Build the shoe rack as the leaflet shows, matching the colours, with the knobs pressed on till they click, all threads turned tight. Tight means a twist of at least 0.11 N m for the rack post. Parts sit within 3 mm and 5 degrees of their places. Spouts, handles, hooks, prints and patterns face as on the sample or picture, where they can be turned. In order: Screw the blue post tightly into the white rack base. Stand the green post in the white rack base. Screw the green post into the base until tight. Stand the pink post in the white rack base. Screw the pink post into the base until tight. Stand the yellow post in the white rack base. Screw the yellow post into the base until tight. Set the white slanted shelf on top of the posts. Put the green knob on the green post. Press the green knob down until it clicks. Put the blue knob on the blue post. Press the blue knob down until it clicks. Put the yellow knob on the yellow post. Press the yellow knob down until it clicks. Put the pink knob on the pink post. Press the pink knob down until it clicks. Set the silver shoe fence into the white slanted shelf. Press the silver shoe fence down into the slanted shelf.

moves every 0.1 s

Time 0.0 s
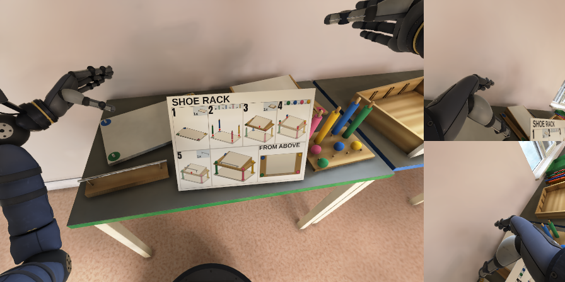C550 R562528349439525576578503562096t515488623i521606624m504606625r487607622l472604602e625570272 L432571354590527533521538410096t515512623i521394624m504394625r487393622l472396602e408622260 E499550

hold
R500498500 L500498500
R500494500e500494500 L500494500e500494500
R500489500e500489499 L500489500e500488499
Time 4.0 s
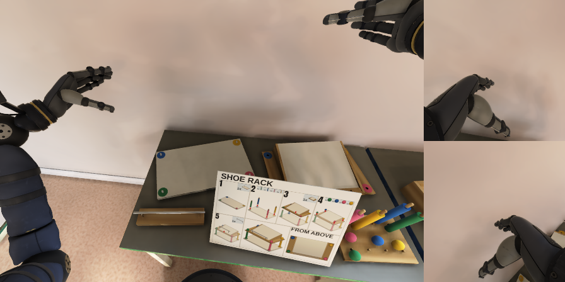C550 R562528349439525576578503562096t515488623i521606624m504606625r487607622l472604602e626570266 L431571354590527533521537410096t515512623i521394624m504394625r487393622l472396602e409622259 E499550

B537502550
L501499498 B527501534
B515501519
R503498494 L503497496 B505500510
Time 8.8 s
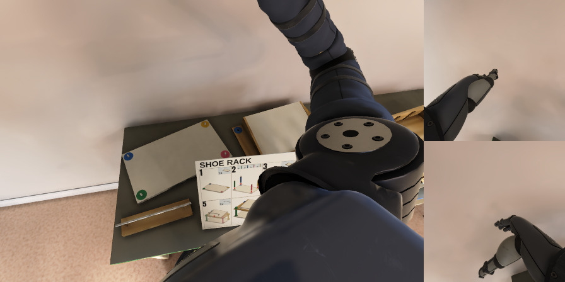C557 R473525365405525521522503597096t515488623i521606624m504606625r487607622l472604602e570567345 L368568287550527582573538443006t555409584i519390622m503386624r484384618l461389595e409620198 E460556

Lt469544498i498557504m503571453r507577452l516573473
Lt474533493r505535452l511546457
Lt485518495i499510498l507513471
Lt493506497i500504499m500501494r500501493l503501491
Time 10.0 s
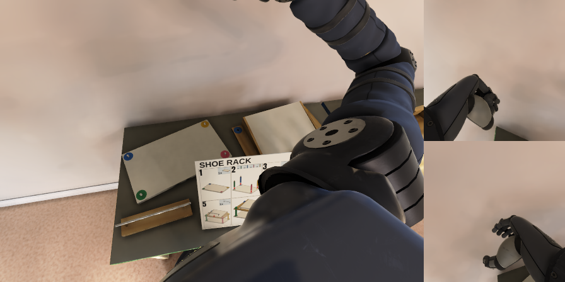C557 R487534367409534522525503597055t515512624i521582626m504582625r488583622l473583609e591562333 L377580293550540577567539437000t521456580i518452625m506457574r490460566l478462560e413622198 E460556

R524514504499501494500t501515498i500493499m500496499r500495500l500496500e501532490 L514521512496502505500
R525515505498502494500t500502500i500495500m500495500r500495500l500497500e498535491 L515521514495503505500
R531518506498502493500t500503500 L520526517494503506500
R539522506498502492500t500506500i500495500m500498500 L525533519494504509500
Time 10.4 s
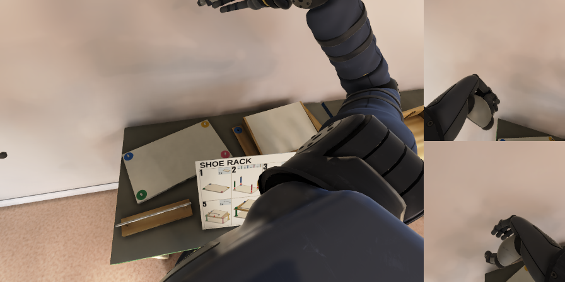C557 R497540368412542523527503596042t515520624i521576625m504577625r488577622l472579609e591578328 L383589298550548573562539432000t521456580i518452625m506457574r490460566l478462560e416624198 E460556

R544526506497503491500t500499500i500499500m500499500 L528536521494504510500
R546527506497503490500i500501500 L529537522494504510500
R545527504497502490500 L529538522494504510500e515506507
R544527501497502490500 L528537522494504511500e515506508
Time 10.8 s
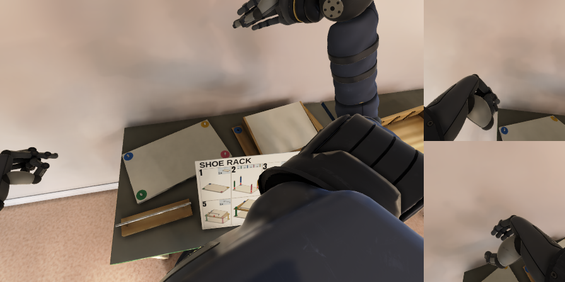C557 R519553370421556524530503595042t515519624i521575625m504576625r488576622l472578609e589594317 L397608309545563563550541424000t521456580i518452625m506457574r490460566l478462560e422627199 E460556

R543527497497503490500 L528537522494504511500e514505508
R543527494497503490500 L528537522495504511500e510503506
R543526492497502490500 L529537521496504511500e502501502
R543527491497502490500e511511466 L529538521496504511500e503501504
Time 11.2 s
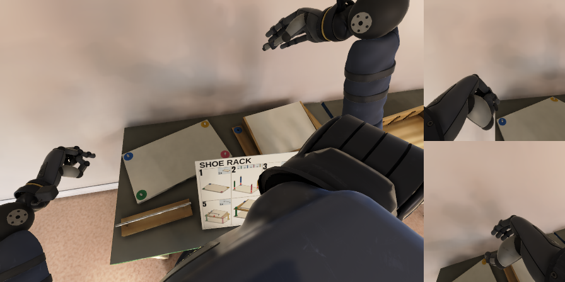C557 R539565368431568524534502594042t515518624i521575625m504576625r488576622l472578609e590604305 L410625318537574556537543418000t521456580i518452625m506457574r490460566l478462560e426628202 E460556

R542527490497502490500e514507461 L528538522497504512500e501500506
R542527489497502490500e508508464 L529537522497504512500e498498508
R542527488497502491500e507507464 L529538521497504512500e497498510
R542527488496503491500e506506464 L529538522498504512500e497498513
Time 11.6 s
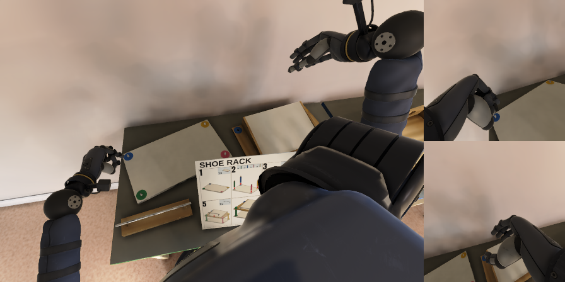C557 R558578363442578522537502593042t515518624i521575625m504576625r488576622l472578609e594607288 L422643328526583550524544414000t521456580i518452625m506457574r490460566l478462560e426628205 E460556

R541526488496503490500e503505467 L529538522499504512500e503499516
R541527487497502490500 L529537521499504511500e514501520
R542527487497502491500 L529538521499504512500e520503522
R542527487496502491500 L528539521500504512500e522502523
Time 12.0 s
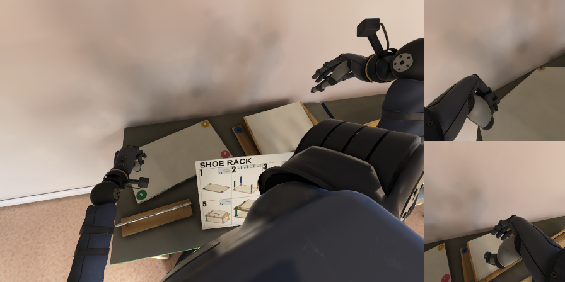C557 R577590357455587520541501591042t515518624i521575625m504576625r488576622l472578609e594610274 L435660337514587547510546412000t521456580i518452625m506457574r490460566l478462560e431628214 E460556

R542527487496502491500 L526540518500504511500
R541528487496503491500 L522540515500504511500
R541527487496503491500 L514533510501503508500
R541527486496502491500 L506525504501501504500
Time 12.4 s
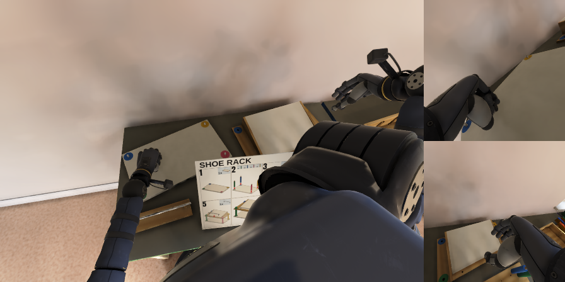C557 R594601352466593516544501590042t515518624i521575625m504576625r488576622l472578609e593610262 L443675344504588547498547412000t521456580i518452625m506457574r490460566l478462560e438627223 E460556

R541527486496502491500 L501515500500500502500
R541527487496502491500
R542527487496502491500
R541527487496503491500 L500500500
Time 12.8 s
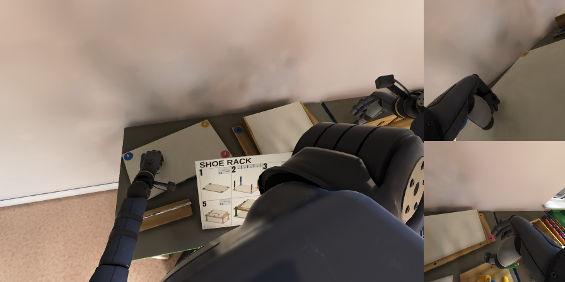C557 R616615345480598510547501588042t515518624i521575625m504576625r488576622l472578609e592609254 L444681344501588547497547412000t521456580i518452625m506457574r490460566l478462560e439627224 E460556

R541528487496503491500
R541529487495502491500
R537530489495502491500
R532532490496502492500
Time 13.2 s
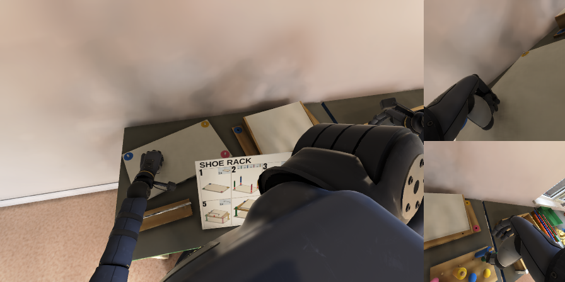C557 R634628339493600503550501587042t515518624i521575625m504576625r488576622l472578609e592608250 L444681344502588547497547412000t521456580i518452625m506457574r490460566l478462560e439627224 E460556

R522529493497502494500
R510524497498501496500
R502514499
R500505500
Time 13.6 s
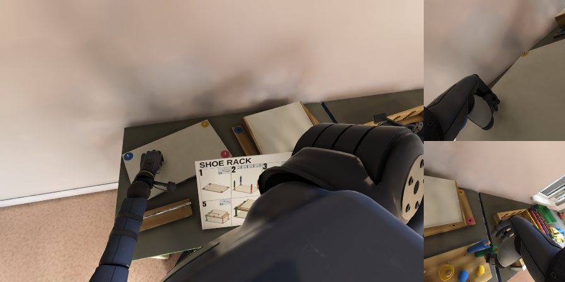C557 R640639336499600499551501586042t515518624i521575625m504576625r488576622l472578609e590609249 L444681344502588547497547412000t521456580i518452625m506457574r490460566l478462560e439627224 E460556

hold
hold
hold
hold
R499507503501500499500
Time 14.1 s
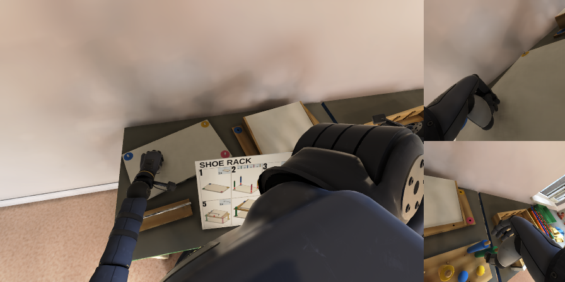C557 R640639337500600500551500586042t515518624i521575625m504576625r488576622l472578609e590609249 L444681344502588547497547412000t521456580i518452625m506457574r490460566l478462560e439627224 E460556

R500516505
R500522503
R500524501
R500522500
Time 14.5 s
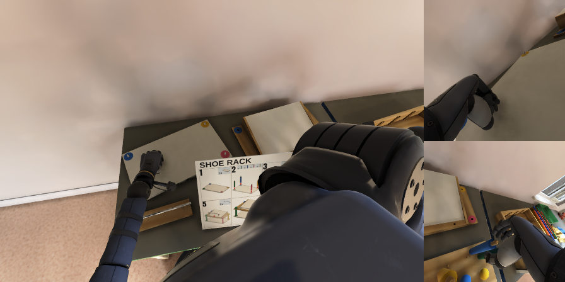C557 R640649338500600500551500586042t515518624i521575625m504576625r488576622l472578609e588612250 L444681344502588547497547412000t521456580i518452625m506457574r490460566l478462560e439627224 E460556

R500517499
R499510499
hold
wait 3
Rt500504500i500496500m500496500r500496500l500496500
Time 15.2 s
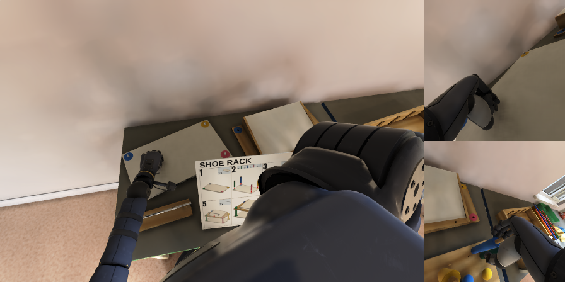C557 R640652338500600500551499586042t515518624i521575625m504576625r488576622l472578609e586613250 L444681344502588547497547412000t521456581i518452625m506457574r490460566l478462560e439627224 E460556

Rt500511500i500488500m500488500r500488500l500488500
Rt500511500i500488500m500488500r500488500l500488500
Rt500510500i500488500m500488500r500488500l500488500
Rt500509500i500494500m500495500r500494500l500494500
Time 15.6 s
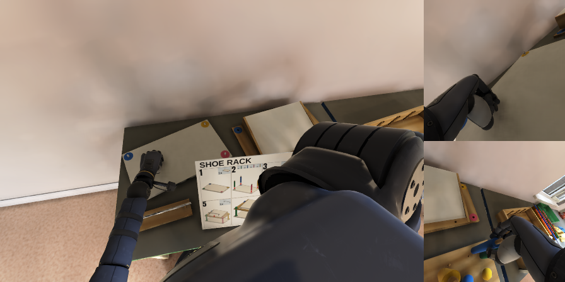C557 R640652338500600500551499586019t515529624i521563626m504563626r488563622l472565609e586613250 L444681344502588547497547412000t521456581i518452625m506457574r490460566l478462560e439627224 E460556

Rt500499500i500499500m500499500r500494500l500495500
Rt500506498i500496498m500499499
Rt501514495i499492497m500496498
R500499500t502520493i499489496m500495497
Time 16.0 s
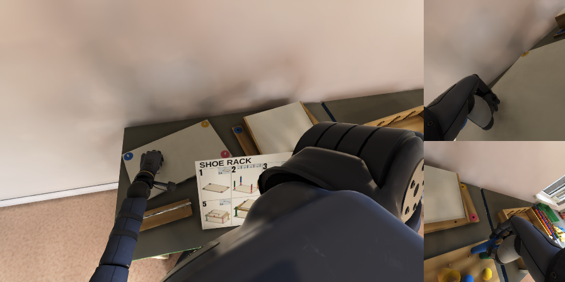C557 R640652338500600500551499586017t515530624i521561625m504562626r488557622l472560609e586613250 L444681344502588547497547412000t521456580i518452625m506457574r490460566l478462560e439627224 E460556

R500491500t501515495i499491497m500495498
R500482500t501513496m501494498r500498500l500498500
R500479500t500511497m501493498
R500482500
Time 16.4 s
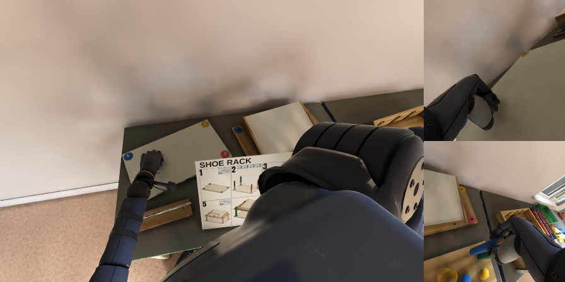C557 R640647338501600501551499586015t516532623i521561625m504563626r488556622l472559609e588612250 L444681344502588547497547412000t521456580i518452625m506457574r490460566l478462560e439627224 E460556

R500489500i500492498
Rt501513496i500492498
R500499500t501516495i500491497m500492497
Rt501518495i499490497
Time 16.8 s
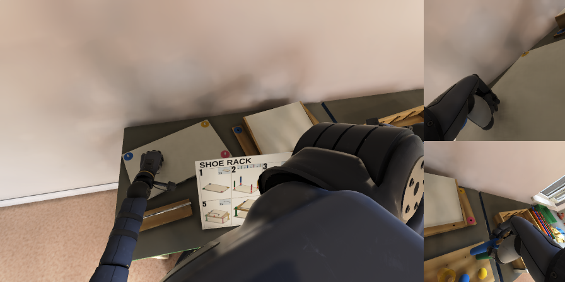C557 R640644338500600500551499586015t515531624i521560625m504563626r488555622l472558609e589611250 L444681344502588547497547412000t521456580i518452625m506457574r490460566l478462560e439627224 E460556

Rt501519494m500491497
hold
Ri499489496m501491496
hold
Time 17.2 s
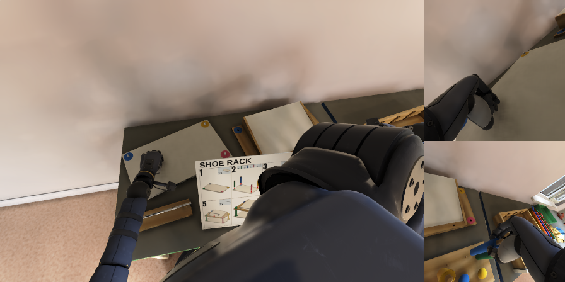C557 R640644338500600500551499586015t515532624i521560626m503563626r488555622l472558609e589611250 L444681344502588547497547412000t521456580i518452625m506457574r490460566l478462560e439627224 E460556

hold
hold
hold
hold
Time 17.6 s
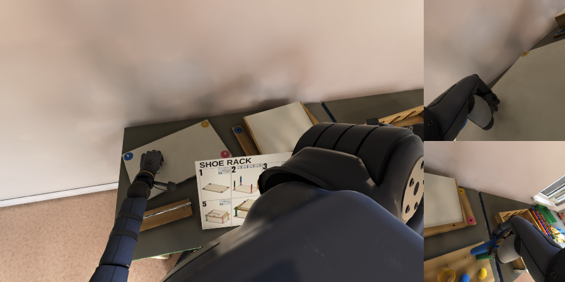C557 R640644338500600500551499586015t515532624i521560625m503562626r488555622l472558609e589611250 L444681344502588547497547412000t521456580i518452625m506457574r490460566l478462560e439627224 E460556

Re511487491
Re520475484
Re523471484
Re522470486
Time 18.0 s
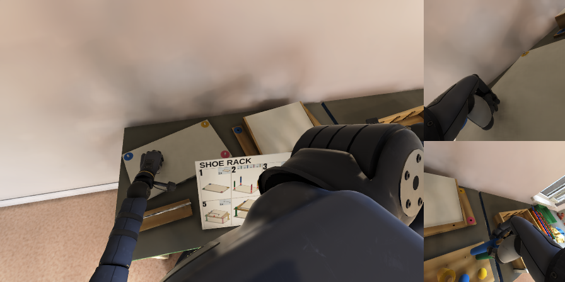C557 R640644338501600500551499586015t515532624i521560625m503562626r488555622l472558609e596602244 L444681344502588547497547412000t521456580i518452625m506457574r490460566l478462560e439627224 E460556

Re521468489
Re520466492
Re520466495
Re518467497
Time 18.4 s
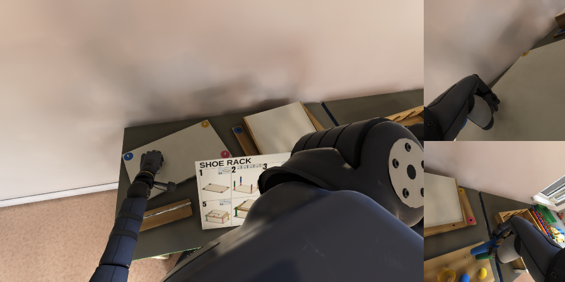C557 R640644338501600500551500586015t515531624i521560625m503562626r488555622l472558609e605588240 L444681344502588547497547412000t521456580i518452625m506457574r490460566l478462560e439627224 E460556

Re511478499
hold
hold
hold
